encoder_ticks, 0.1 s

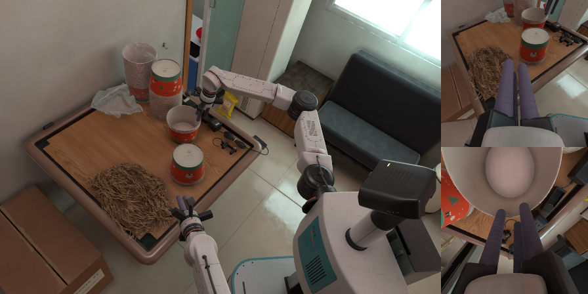R joints 87 102 96 87 62 101 -79, 434 -743 143, 17 1 -99, 52 -85 8, 31. L joints 116 18 63 108 5 3 112, 542 -244 256, 19 -90 -39, -96 -26 13, 12. Torso joints 659. Camera 596 276 1278, -17 -58 -79, -99 10 14
3038,3213,3143,3040,2753,3201,1154,31,3362,2255,2769,3280,2103,2077,3323,12,659

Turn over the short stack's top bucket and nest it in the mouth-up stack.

3040,3213,3155,3041,2743,3219,1147,31,3362,2256,2769,3280,2103,2077,3323,12,659
